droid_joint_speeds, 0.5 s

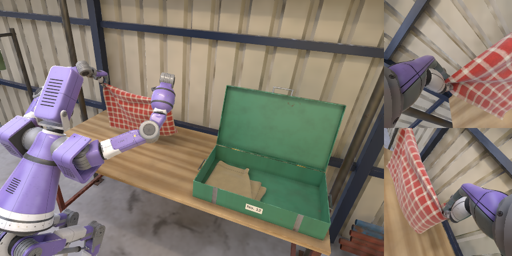R joints 141 48 -58 63 89 -83 -26, 652 -310 393, 30 -3 -95, 74 64 21, 0, tips 16 45 122, 21 54 124, 4 54 124, -12 51 122. L joints 143 34 -67 87 55 -91 37, 655 165 393, 32 18 -93, -95 9 -31, 0, tips 15 -40 125, 21 -54 126, 5 -52 126, -13 -46 122. Torso joints 265. Base. Camera -525 -976 947, 81 34 -48, 41 -91 4

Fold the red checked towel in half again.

[0.00, 0.00, 0.00, 0.00, 0.00, 0.00, 0.00, 1.00, 0.000, 0.000, 0.000, 0.000, 0.000, 0.000, 0.000, 0.000, 0.000, 0.000, 0.000, 0.000, 0.00, 0.00, 0.00, 0.00, 0.00, 0.00, 0.00, 1.00, 0.000, 0.000, 0.000, 0.000, 0.000, 0.000, 0.000, 0.000, 0.000, 0.000, 0.000, 0.000, 0.000, 0.000, 0.000, 0.000]
